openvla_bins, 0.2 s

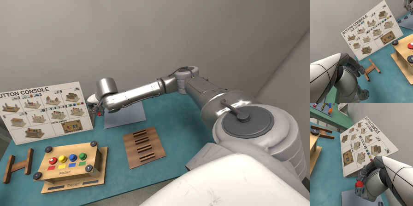R -306 55 717, 0 68 73, -91 -30 27, 14, tips 16 34 134, 25 64 135, 6 64 135, -11 47 60. L -632 300 434, 0 68 73, 39 67 -63, 44, tips 14 -20 134, 25 -80 135, 6 -81 135, -10 -43 71. Base. Head -38 47. Camera 1516, 0 -68 -73

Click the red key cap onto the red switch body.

106 150 94 128 143 145 1 128 128 128 128 128 128 128 128 128 128 128 128 128 128 128 128 128 128 108 128 128 128 128 128 128 128 128 128 128 128 128 128 128 128 128 128
